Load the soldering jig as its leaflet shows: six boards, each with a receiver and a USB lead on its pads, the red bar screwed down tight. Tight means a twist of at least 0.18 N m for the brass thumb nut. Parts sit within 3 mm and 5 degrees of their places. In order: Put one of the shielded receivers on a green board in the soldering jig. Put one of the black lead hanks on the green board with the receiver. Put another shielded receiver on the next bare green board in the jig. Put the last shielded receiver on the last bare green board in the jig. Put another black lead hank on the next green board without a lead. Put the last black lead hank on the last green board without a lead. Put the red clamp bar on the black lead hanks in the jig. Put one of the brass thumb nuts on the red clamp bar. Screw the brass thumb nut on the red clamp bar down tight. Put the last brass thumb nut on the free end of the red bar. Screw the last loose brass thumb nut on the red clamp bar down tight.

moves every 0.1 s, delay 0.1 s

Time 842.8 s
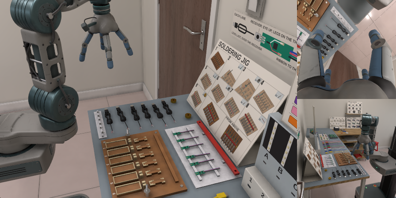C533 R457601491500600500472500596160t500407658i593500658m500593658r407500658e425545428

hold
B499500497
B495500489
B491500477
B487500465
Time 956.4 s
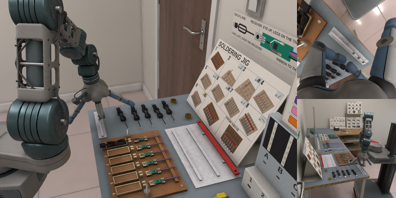C533 R451653463512599503472500596008t500486627i624500638m500514628r376500638e434538412

R498508503
hold
hold
R500500499
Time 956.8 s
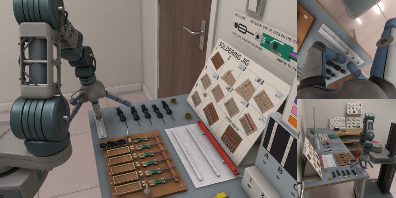C533 R448656468513599503472501596008t500486627i624500638m500514628r376500638e433540416

R500501499
R500507499501500500500
R500514498
R500515498
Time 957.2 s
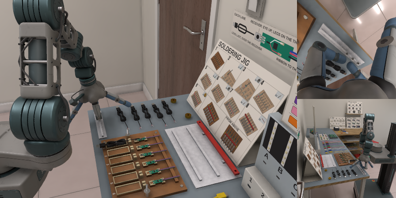C533 R448657468513599504472500596008t500486627i624500638m500514628r376500638e433540417

R500513498
R500510498
R500507499
R500504500
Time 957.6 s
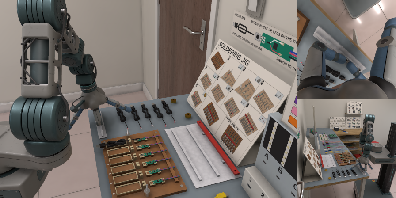C533 R448663467513599504472500596008t500486627i624500638m500514628r376500638e433542420

hold
hold
hold
Rt500505500m500495500
hold
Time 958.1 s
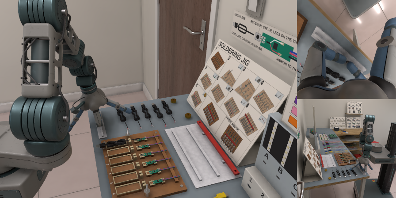C533 R448664467513599504472500596008t500487627i624500638m500513628r376500638e434542421

Rt500505500m500495500
Rt500501500m500499500
Rt500501499i499500501m500498498r503500502
Rt500501498i495500504m500497497r507500506
Ri493500506
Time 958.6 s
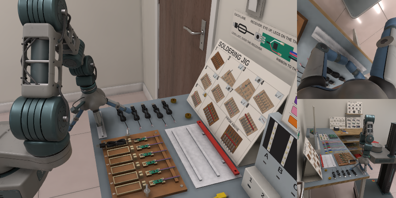C533 R448664467513599504472500596000t500491627i624500638m500509628r376500638e434542421

Rt500502499i493500506r507500505
Ri493500505r507500505
R500495500t500503498i493500505m500496497r507500505
R500486500m500495496r505500504
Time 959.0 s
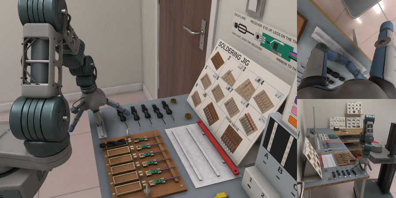C533 R448664467513599504472500596000t500491627i616500645m500509627r385500645e434542421

R501477498t500503497i494500504r505500503
R505471493t500504497i494500503m500494495r506500504
R514475482499500501500t500504496i495500503r505500503
R525487468499500503500i495500503m500493494r505500503
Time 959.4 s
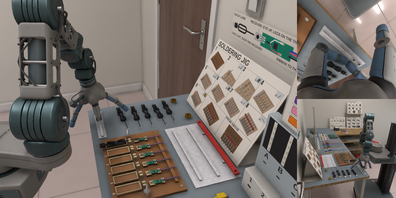C533 R448655466513599505472499596000t500491627i608500650m500509627r392500650e433539414

R533496458499500504500
R536499455499500504500t500505495i496500502m500492493r504500502
R535500454498500503500i496500502r504500502
R536500453498500503500i496500502m500491492r504500502
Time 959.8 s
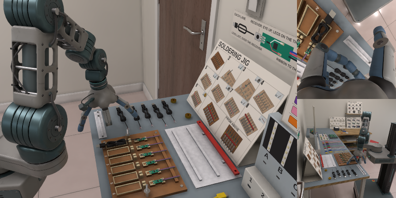C533 R461652449508600503472499596000t500491627i604500653m500509627r397500653e437536400

R536500453498501503500i496500502r504500502
R536500454499501503500
R536500454499500503500
R536499454498500504500
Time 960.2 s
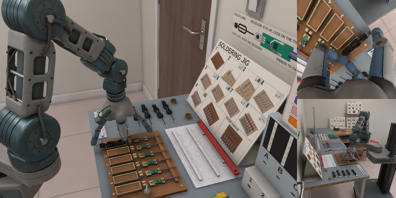C533 R476652429504600502472499596000t500491627i599500655m500509627r401500655e441536389

R533500457
R529500462499500502500
R523500470499500502500
R516500481
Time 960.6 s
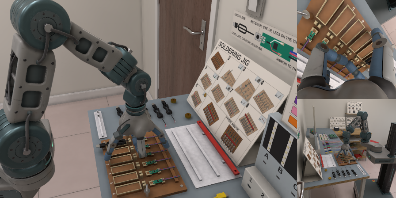C533 R489652411499600500472499596000t500491627i599500655m500509628r401500655e446537382

R508500490
hold
hold
hold
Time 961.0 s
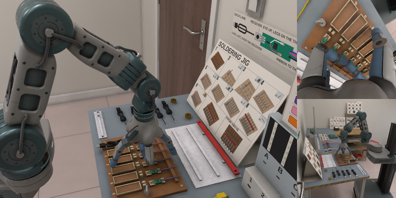C533 R494652405497600500472500596000t500491627i599500655m500509628r401500655e448538380

hold
hold
Ri509500495r491500495
hold
Ri509500495r491500495
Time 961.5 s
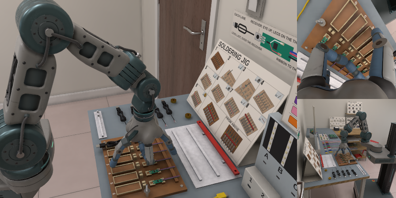C533 R494652405498600499472500596000t500491627i600500654m500509628r400500654e448538380

Ri508500495r492500495
Ri508500495r492500495
Ri508500494r492500494
Ri508500494r492500494
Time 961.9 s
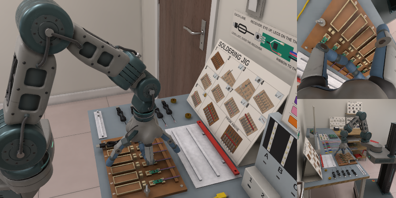C533 R494652405498600499472500596000t500491627i611500648m500509628r389500648e448538380

Ri507500495r492500494
hold
hold
R500507500
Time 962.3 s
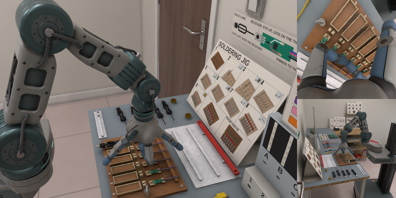C533 R494652405498600499472500596000t500491627i620500641m500509628r379500641e448538380

R501514500500500501500
R500518501
R500518501e509509503
R500514500
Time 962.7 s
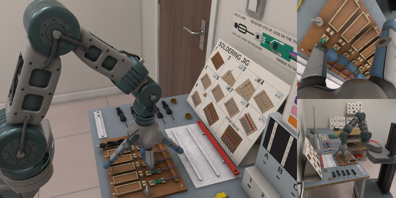C533 R494656405497600499472500596000t500491627i621500641m500509628r378500640e451540382

R500509500
R500506500
R500504500
R500502500
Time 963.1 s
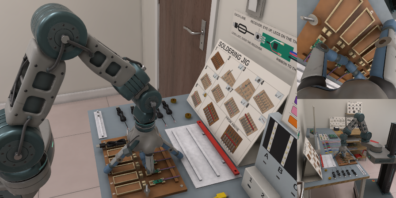C533 R494661405497600499472500596000t500491627i621500641m500509628r378500640e454542383

hold
hold
Rt500504496i502500498m500493494r498500498
Rt500501499i501500499m500498498r499500499
Rt500499500i499500500m500501500r501500500
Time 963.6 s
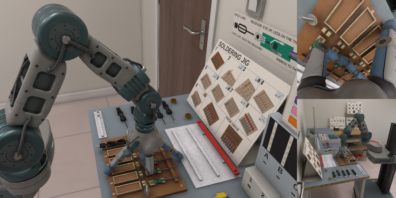C533 R494662405497600500472500596000t500491627i622500640m500509628r377500639e454543383

Rt500497500i499500501m500504500r501500501
Rt500496500m500505500
Ri501500499r499500500
Rt500498500i502500498r499500499
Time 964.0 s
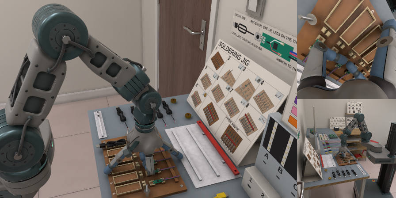C533 R494662405497600500472500596005t500488627i621500641m500512627r378500640e454543383

Rr499500499
Ri502500498r499500499
R498500499
R497500498i501500499
R498500498
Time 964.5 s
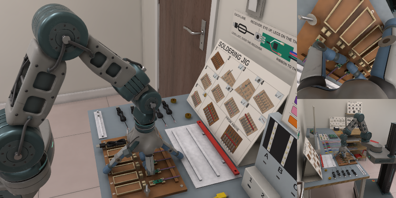C533 R494662405497600499472500596008t500487627i623500639m500514627r377500639e454542383

R500500498
R503501498
R505500498
R507500498
